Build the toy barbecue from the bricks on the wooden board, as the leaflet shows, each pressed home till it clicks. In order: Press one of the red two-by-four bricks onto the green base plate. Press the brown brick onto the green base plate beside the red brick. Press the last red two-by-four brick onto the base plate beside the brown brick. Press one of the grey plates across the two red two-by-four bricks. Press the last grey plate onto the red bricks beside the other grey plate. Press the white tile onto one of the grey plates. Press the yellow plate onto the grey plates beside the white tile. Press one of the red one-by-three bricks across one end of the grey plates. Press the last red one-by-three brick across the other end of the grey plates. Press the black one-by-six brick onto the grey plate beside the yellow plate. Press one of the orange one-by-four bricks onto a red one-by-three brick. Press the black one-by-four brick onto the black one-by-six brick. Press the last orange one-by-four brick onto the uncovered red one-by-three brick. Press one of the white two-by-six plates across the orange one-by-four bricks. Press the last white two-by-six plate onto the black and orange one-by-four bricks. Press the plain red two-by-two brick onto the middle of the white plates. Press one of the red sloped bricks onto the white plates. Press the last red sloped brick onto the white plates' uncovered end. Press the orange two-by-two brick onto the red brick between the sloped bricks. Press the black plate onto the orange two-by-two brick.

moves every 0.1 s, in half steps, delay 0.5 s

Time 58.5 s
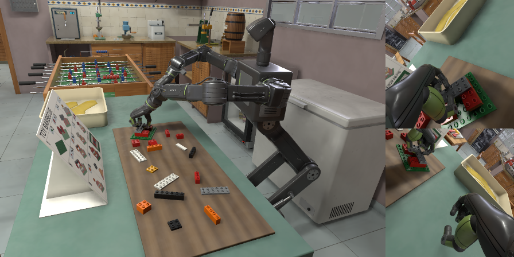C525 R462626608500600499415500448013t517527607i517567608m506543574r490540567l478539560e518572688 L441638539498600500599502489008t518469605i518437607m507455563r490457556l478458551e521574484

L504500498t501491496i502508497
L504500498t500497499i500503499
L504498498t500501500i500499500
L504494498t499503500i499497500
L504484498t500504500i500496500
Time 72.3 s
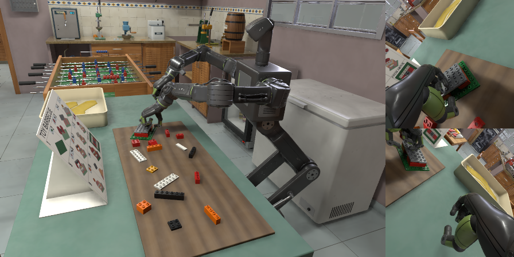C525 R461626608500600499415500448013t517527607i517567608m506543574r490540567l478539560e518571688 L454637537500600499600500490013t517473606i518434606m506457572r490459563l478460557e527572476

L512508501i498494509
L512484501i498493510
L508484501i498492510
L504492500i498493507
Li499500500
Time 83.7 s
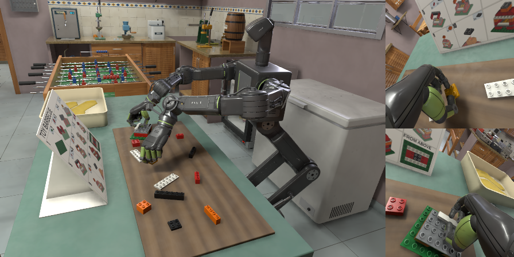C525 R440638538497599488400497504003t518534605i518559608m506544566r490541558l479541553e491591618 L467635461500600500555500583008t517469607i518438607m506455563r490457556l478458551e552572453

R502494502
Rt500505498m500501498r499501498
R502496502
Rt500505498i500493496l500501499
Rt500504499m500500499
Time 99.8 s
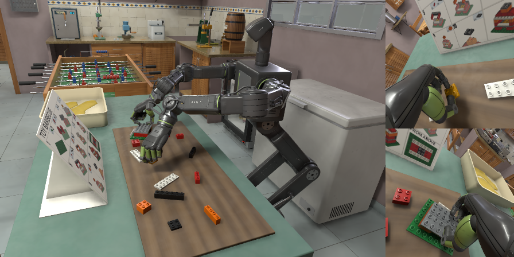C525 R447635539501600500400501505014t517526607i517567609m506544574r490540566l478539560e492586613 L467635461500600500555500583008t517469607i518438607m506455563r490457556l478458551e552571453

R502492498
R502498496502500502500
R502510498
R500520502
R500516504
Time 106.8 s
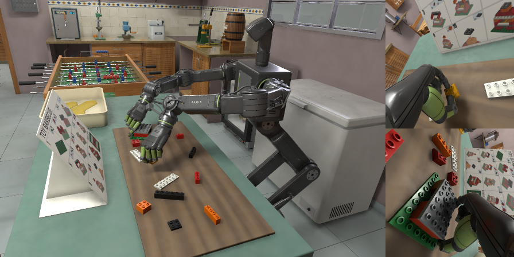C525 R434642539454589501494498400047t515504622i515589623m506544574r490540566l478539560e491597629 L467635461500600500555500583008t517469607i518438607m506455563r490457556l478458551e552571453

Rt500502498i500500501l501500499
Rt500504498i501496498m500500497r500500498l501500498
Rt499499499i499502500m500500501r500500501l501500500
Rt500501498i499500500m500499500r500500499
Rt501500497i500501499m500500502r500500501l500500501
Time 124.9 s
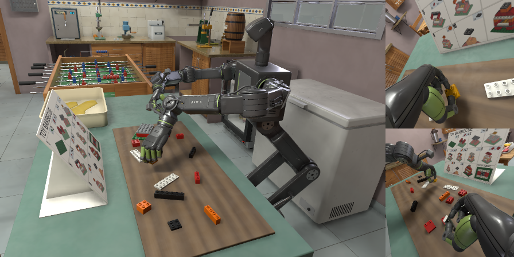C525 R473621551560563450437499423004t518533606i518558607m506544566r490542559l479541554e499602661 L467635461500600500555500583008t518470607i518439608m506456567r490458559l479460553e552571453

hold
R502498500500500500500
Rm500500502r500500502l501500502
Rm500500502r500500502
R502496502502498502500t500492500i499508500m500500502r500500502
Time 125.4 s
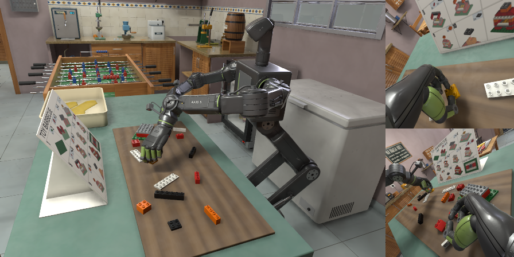C525 R483629552553532422417500444000t518538605i519554606m506545564r490542557l478541552e510613673 L467635461500600500555500583008t518470607i518439608m506456567r490458559l479460553e552571453

R502490500507494505500t500491500m500501502r500500502l500500501
R502486498513490511500t500493500i499507500
R506492495522482516500l500499501
R506498495526476521500 Lt499497498i501504498
R507500493531472529500
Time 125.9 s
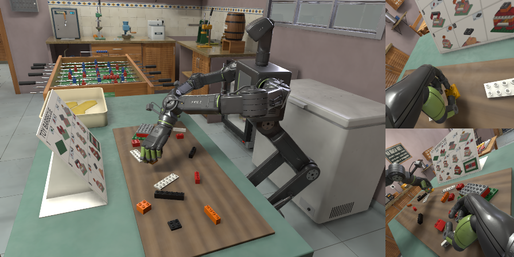C525 R483630552553531421417500444001t518535607i518559608m507543572r490541565l479540558e510613673 L467635461500600500555500583008t518470607i518439608m506456567r490458559l479460553e552571453

R509502491534470535500
R509504491534468539500
R511506491532466541500e470454459
R513506493528466541500e474456460
R513506493525466544500
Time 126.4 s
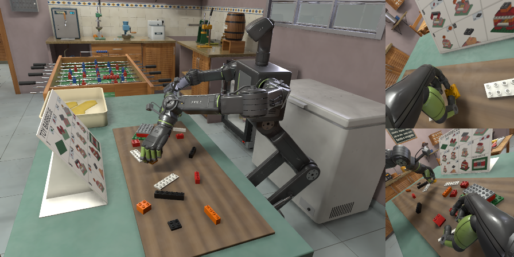C525 R484629551558552438427499431013t518527607i517567608m507544574r490541566l478539559e505606669 L467635461500600500555500583008t518470607i518439608m506456567r490458559l479460553e552571453

R515508492521468546500 Lt500496498
R515508492519468546500 Lm500500499
R516508494514470543500 Ll500499500
R514510497512472539500 Lr500500499
R512512497507478533500 Lm500500499l500499499
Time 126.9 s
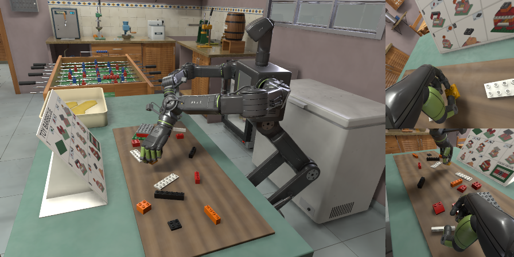C525 R487633550545586475453499412013t518527607i517567608m507544574r490541566l478539559e497594659 L467635461500600500555500583008t517470607i518439608m506456567r490458559l479460553e552571453

R510514499505484526500
R506514501501490514500 Li501505497
R504512502501494508500 Lt500495497m500500499r500499499
R502506502 Ll500500499
hold
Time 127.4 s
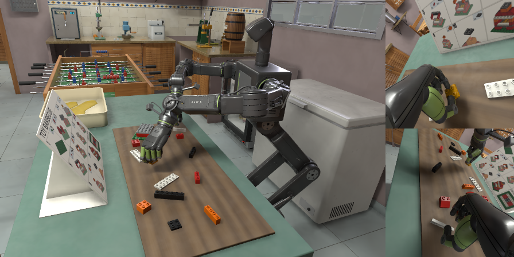C525 R489637549510599496481498402013t518527607i517567608m507544574r490541566l478539559e494588651 L467635461500600500555500583008t517470607i518439608m506456566r490458559l478459553e552571453

Lm500499499r500500499
hold
R502502504 Li501506497m500499499
R503512512500504500500e503502508 Lt500495497m500500499r499499499
R504518518500506498500e505506514 Ll500499499
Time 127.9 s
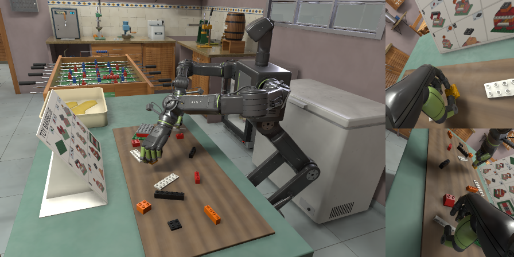C525 R490640549499600498488498401013t518527607i517567608m507544574r490541566l478539559e493588650 L467635461500600500555500583008t517470607i518438608m506456564r490457557l478459552e552571453

R501520514e503508510
R501516510
R503508512
R504498516
R504500520
R504498518
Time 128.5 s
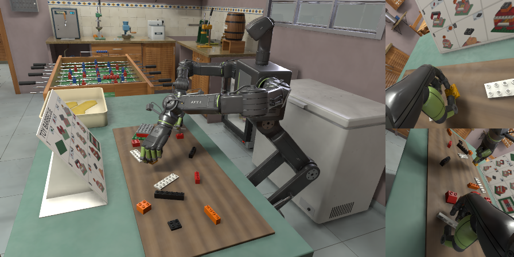C525 R490643551501600498485498401013t518527607i517567608m507544574r490541566l478539559e494589652 L467635461500600500555500583008t517470607i518438608m506455563r490457556l478458551e552571453

R503494510
R502492500
R499492492
R499494488
hold
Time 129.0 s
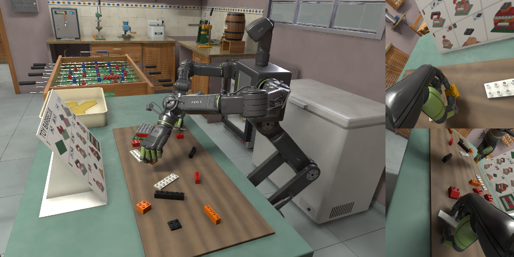C525 R490645554500600498485498401014t518527607i517567608m507544574r490541566l478539559e495590655 L467635461500600500555500583008t517470607i518438608m506455563r489457556l478458551e552571453

hold
hold
R502500504498500502500
R502504504
R500512504500498502500
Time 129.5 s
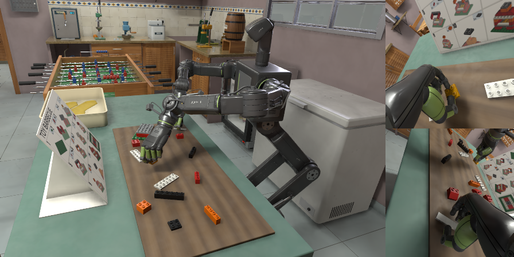C525 R490644553500600498485498401014t518527607i517567608m507544574r490541566l478539559e495589654 L467635461500600500555500583008t517470607i518438608m506455563r489457556l478458551e552571453

R500518502
R502512502500500500500
hold
hold
Rt500505500i501495500
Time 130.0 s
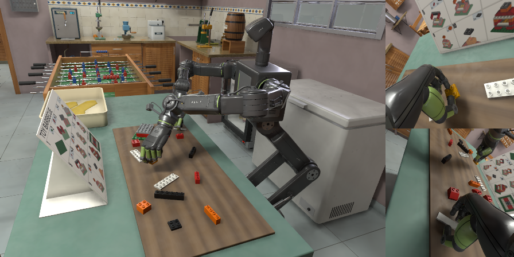C525 R490644553500600497485497401014t518527607i517567608m507544574r490541566l478539559e495590654 L467635461500600500555500583008t517470607i518438608m506455563r489457556l478458551e552571453

hold
hold
Ri500496500
Ri500496501
Rt500498500i500500501
Rt500500499i500499499m500500499r500500499
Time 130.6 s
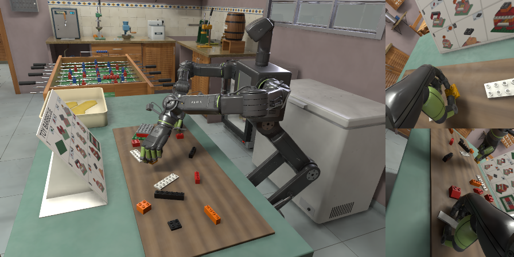C525 R490646553499600497486497401011t517529606i518565607m507544574r490541566l478539559e495591654 L467635461500600500555500583008t517470607i518438608m506455563r489457556l478458551e552571453

Rt501503498i501497498m500500497r500500497l501501498
Rt501504498i501496498
Rm500500497r500500497l501501497
Rt500504499i500494499m500500497r500500497
Rm500500497l500500498
R502502502m500500497r500500497l500500498
Rm500500497l500500498
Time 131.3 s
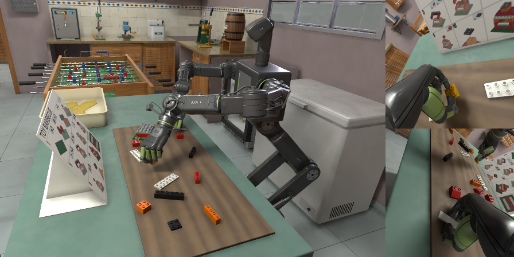C525 R490647553499600497486497401005t517532605i518560606m507544573r490541565l479539559e495591654 L467635461500600500555500583008t517470607i518438608m506455563r489457556l478458551e552572453

hold
Ri501494497m500500497r500501497l500501498
hold
hold
R502496502m500501498r500501498l500501498
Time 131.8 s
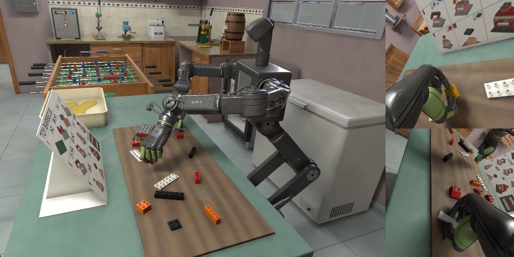C525 R490646553499600497486497401004t518533606i518560607m507544568r490541561l479540555e495591654 L467635461500600500555500583008t517470607i518438608m506455563r489457556l478458551e552571453

R502486502
R500466502500502500500
R498450502500504500500
R490450499498512500500
R475462495500524500500
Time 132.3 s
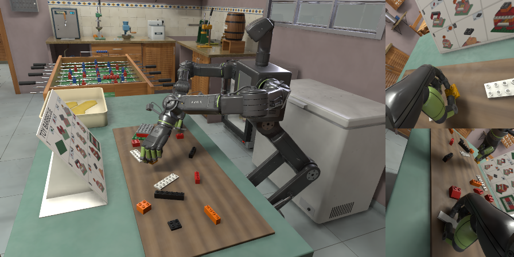C525 R490646553499600497486497401004t518533606i518560607m507544564r490541557l478541553e495591654 L467635461500600500555500583008t517470607i518438608m506455563r489457556l478458551e552572453

R465474490500534500500e492480483
R463482488500538500500e492484481
R463484490498538500500e494488479
R463486492498536502500
R463486492500536502500
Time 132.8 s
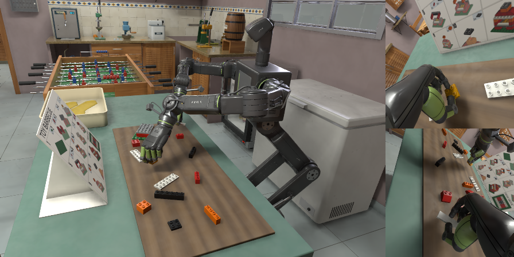C525 R488637553499600497479497402005t518533606i518559607m507545563r490542556l478542551e495587654 L467635461500600500555500583008t517470607i518438608m506455563r489457556l478458551e552571453

R463484490500538500500
R465488490500536500500
R463492490500536502500
R463494492498536502500
R463496492498536500500
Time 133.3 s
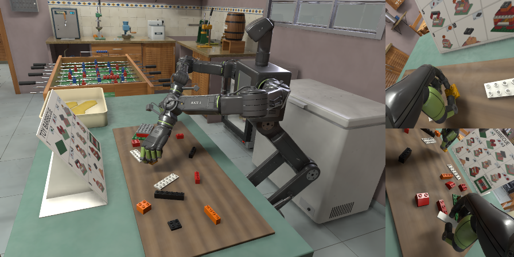C525 R477633549499600498447497415005t518533606i518559607m507545563r490542556l478542551e493583649 L467635461500600500555500583008t517470607i518438608m506455563r489457556l478458551e552572453

R463496492500536500500
R463498490500536502500e495494456
R463500490500536502500e497490456
R463502492500536502500
R465504492500538500500
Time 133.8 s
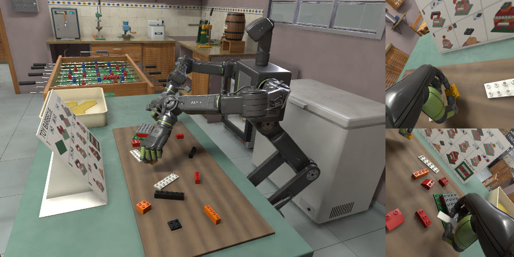C525 R466631546498600498421497439005t518533606i518559607m507545563r490542556l478542551e491581640 L467635461500600500555500583008t517470607i518438608m506455563r489457556l478458551e552571453

R465500490498538500500
R465502492498534502500
R467504493500532502500
R471504493500528500500
R479506494500522500500
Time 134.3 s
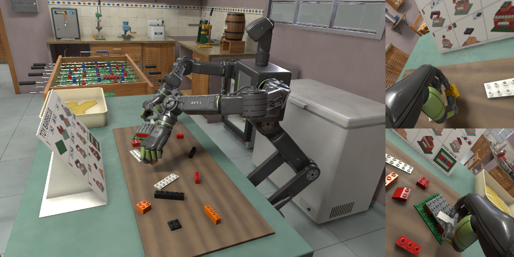C525 R455632542498600499405498470005t518533606i518559607m507545563r490542556l478542551e490580629 L467635461500600500555500583008t517470607i518438608m506455563r489457556l478458551e552571453

R486508497500516502500
R490508501500510502500
R496504500500506502500
hold
hold
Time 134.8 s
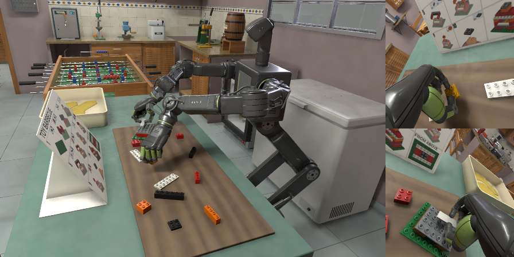C525 R447633539498600499400498498005t518533606i518559607m507545563r490542556l478542551e491582616 L467635461500600500555500583008t517470607i518438608m506455563r489457556l478458551e552571453

hold
hold
hold
hold
R500500504490498499500
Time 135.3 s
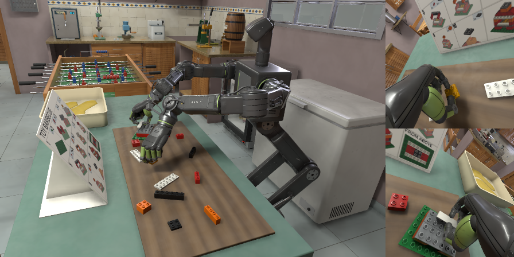C525 R444635538497600500400497507005t518533606i518559607m507545563r490542556l478542551e492583611 L467635461500600500555500583008t517470607i518438608m506455563r489457556l478458551e552571453

R498504504484496498500t499504497r499501500
R498506504488498497500
R500506502
R502504500
R502504500
R502504502
R502502504
R502502504
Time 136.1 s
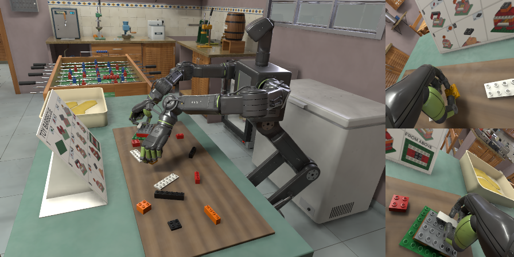C525 R444636538499600492400499506004t518533606i518560607m507545563r490543556l478542551e491585616 L467635461500600500555500583008t517470607i518438608m506455563r489457556l478458551e552571453

hold
R502500502
hold
hold
R502500502500502500500
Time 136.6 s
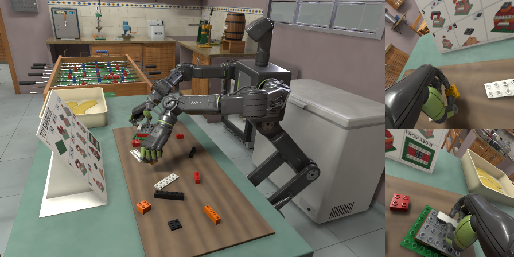C525 R444638538499600492400499506004t517533606i518560608m507545563r490543556l478542551e491586615 L467635461500600500555500583008t517470607i518438608m506455563r489457556l478458551e552571453

R502498500
R502498500500502500500
R502500500500502500500
R502500502
R502502504
R500504504
R500504504
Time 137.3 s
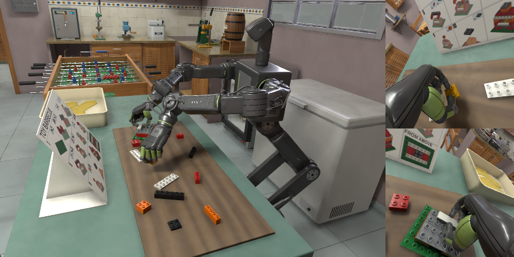C525 R444638538499600492400499507004t517533606i518560608m507545563r490543556l478542551e491586615 L467635461500600500555500583008t517470607i518438608m506455563r489457556l478458551e552571453

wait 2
R500500504t500502499i501497499
R500498504t500500501i500499500
R500496504t500498500i500502500e500490496
R502492504t500495501i499505500e500488496
R502480502t500493501i499507500m500499503r500499502l500499501
R506472501500500500500t500495500m500499507r500498504l501497503
R524480502508500499500t500498500m500498507r500499503l500499504
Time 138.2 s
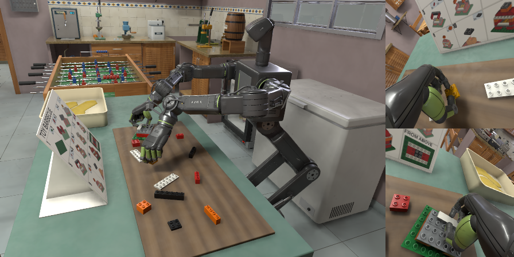C525 R444638538499600492400499508004t517533606i518560607m507545563r490543556l478542551e492586615 L467635461500600500555500583008t517470607i518438608m506455563r489457556l478458551e552571453

R540494500514500499500m500499507r500499506l500499503
R532504499510500499500m500500505l500501504
R512510499r500499505l501499504
R502518502r500500502l501499504
R500522504r500500502
